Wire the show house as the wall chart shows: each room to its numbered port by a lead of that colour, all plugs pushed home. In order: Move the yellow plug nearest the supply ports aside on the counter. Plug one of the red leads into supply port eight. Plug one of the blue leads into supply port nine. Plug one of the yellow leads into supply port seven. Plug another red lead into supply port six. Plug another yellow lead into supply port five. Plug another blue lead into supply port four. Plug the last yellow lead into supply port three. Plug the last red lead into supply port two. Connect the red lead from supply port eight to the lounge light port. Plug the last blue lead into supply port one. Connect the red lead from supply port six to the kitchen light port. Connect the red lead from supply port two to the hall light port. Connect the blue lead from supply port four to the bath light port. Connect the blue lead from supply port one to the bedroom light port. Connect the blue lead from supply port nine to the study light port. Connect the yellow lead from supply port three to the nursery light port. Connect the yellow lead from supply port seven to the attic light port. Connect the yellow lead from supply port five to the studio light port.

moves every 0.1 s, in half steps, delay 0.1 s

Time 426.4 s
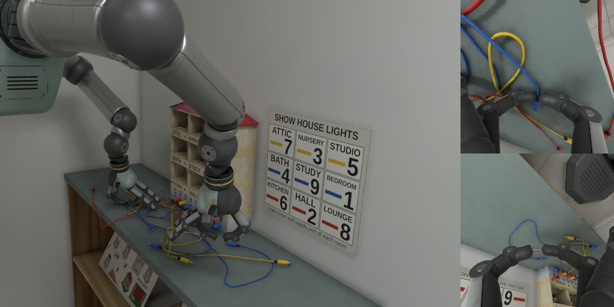C514 R499602459504597526402500517012t500484629i523602629m500514631r477603629e473495379 L418634585506596526401503512003t500511629i523398629m500491631r477397629e372525613

Lt500500499i500501501m500503498r500501501
Lt500499498i500506505m500505496r500506505
Lm500505497
L497500500t500498499i500506505m500505498r500506505
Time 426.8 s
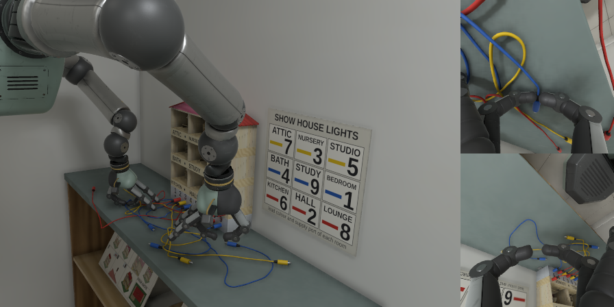C514 R499602459504597526402500517012t500484629i523602629m500514631r477603629e473495379 L419635585507596526401504512001t500512628i523399631m500492630r477401632e372525613

L494494501i500506505r500506505
L494488501i500506505r500506505
L497480500i500506505r500507505
L499478502i500507505m500503499r500504503
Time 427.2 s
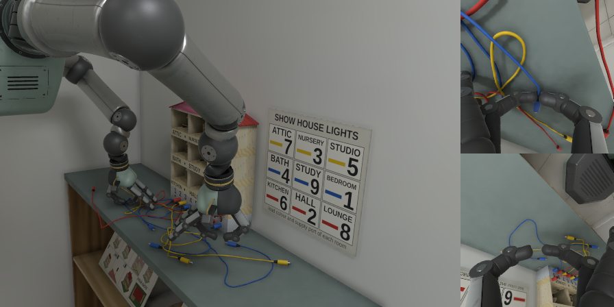C514 R499602459504597526402500517012t500484629i523602629m500514631r477603629e473495379 L418632585507596526401504512001t500512628i523405635m500493630r477408638e371524614

L499484502t500498500i500504503r500501500
L497490500i500502501
Li500501500
Lr500500499
